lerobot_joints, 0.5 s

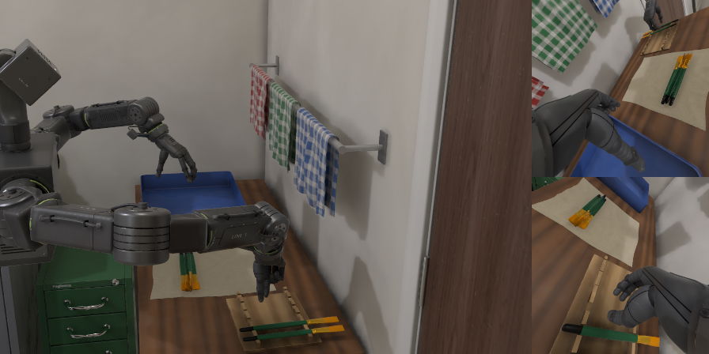R joints 104 52 -114 87 115 -58 -41, 545 -247 78, -8 -20 -98, 37 90 -22, 23, tips 12 21 105, 20 57 105, 5 57 106, -9 34 56, -18 33 50. L joints 75 83 -61 127 92 -66 10, 430 270 182, 0 0 -100, -82 57 0, 81, tips 13 10 103, 18 -89 104, 3 -90 105, -11 -90 102, -24 -88 86. Torso joints 613. Base. Camera 205 -1436 781, 26 91 -33, 96 -27 2
{"right_j1.pos": 103.6, "right_j2.pos": 51.7, "right_j3.pos": -113.6, "right_j4.pos": 87.3, "right_j5.pos": 115.3, "right_j6.pos": -58.4, "right_j7.pos": -41.1, "right_grip.pos": 29, "right_thumb_x.pos": 12.1, "right_thumb_y.pos": 21.3, "right_thumb_z.pos": 104.6, "right_index_x.pos": 20.4, "right_index_y.pos": 57.5, "right_index_z.pos": 105.3, "right_middle_x.pos": 4.8, "right_middle_y.pos": 57.2, "right_middle_z.pos": 105.7, "right_ring_x.pos": -8.6, "right_ring_y.pos": 34.0, "right_ring_z.pos": 55.8, "right_little_x.pos": -18.3, "right_little_y.pos": 32.9, "right_little_z.pos": 49.9, "left_j1.pos": 75.4, "left_j2.pos": 83.3, "left_j3.pos": -60.7, "left_j4.pos": 127.0, "left_j5.pos": 91.7, "left_j6.pos": -66.3, "left_j7.pos": 9.8, "left_grip.pos": 100, "left_thumb_x.pos": 12.6, "left_thumb_y.pos": 10.3, "left_thumb_z.pos": 103.3, "left_index_x.pos": 17.7, "left_index_y.pos": -89.0, "left_index_z.pos": 104.3, "left_middle_x.pos": 3.4, "left_middle_y.pos": -89.5, "left_middle_z.pos": 105.3, "left_ring_x.pos": -10.6, "left_ring_y.pos": -90.1, "left_ring_z.pos": 102.1, "left_little_x.pos": -23.7, "left_little_y.pos": -87.9, "left_little_z.pos": 85.8, "t1.pos": 612.6, "forward.pos": 0.0, "left.pos": 0.0, "turn_left.pos": 0.0}

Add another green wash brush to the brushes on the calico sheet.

{"right_j1.pos": 97.6, "right_j2.pos": 43.0, "right_j3.pos": -111.9, "right_j4.pos": 65.8, "right_j5.pos": 121.2, "right_j6.pos": -69.4, "right_j7.pos": -70.0, "right_grip.pos": 29, "right_thumb_x.pos": 12.3, "right_thumb_y.pos": 21.9, "right_thumb_z.pos": 104.6, "right_index_x.pos": 20.3, "right_index_y.pos": 57.1, "right_index_z.pos": 105.2, "right_middle_x.pos": 5.3, "right_middle_y.pos": 56.9, "right_middle_z.pos": 105.7, "right_ring_x.pos": -8.6, "right_ring_y.pos": 34.1, "right_ring_z.pos": 56.0, "right_little_x.pos": -18.1, "right_little_y.pos": 32.9, "right_little_z.pos": 49.9, "left_j1.pos": 75.5, "left_j2.pos": 83.4, "left_j3.pos": -60.6, "left_j4.pos": 127.1, "left_j5.pos": 91.8, "left_j6.pos": -66.4, "left_j7.pos": 9.8, "left_grip.pos": 100, "left_thumb_x.pos": 12.6, "left_thumb_y.pos": 10.3, "left_thumb_z.pos": 103.3, "left_index_x.pos": 17.8, "left_index_y.pos": -89.0, "left_index_z.pos": 104.3, "left_middle_x.pos": 3.4, "left_middle_y.pos": -89.5, "left_middle_z.pos": 105.3, "left_ring_x.pos": -10.6, "left_ring_y.pos": -90.1, "left_ring_z.pos": 102.1, "left_little_x.pos": -23.7, "left_little_y.pos": -87.9, "left_little_z.pos": 85.8, "t1.pos": 612.4, "forward.pos": 0.0, "left.pos": 0.0, "turn_left.pos": 0.0}
